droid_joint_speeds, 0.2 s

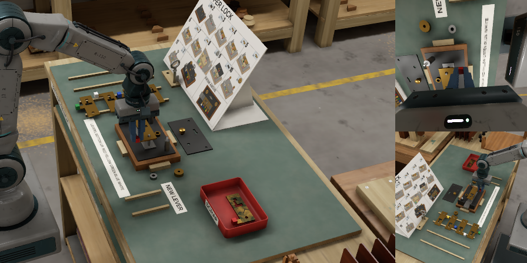R joints 0 4 0 121 0 55 -88, 432 -3 973, 0 1 -100, -100 4 0, 11. Torso joints 437. Base. Camera -87 -1337 2104, 37 70 -61, 90 -43 6

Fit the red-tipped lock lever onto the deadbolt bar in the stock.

[0.00, 0.03, 0.00, 0.04, 0.00, -0.07, 0.00, 1.00, 0.000, 0.000, 0.000, 0.00]
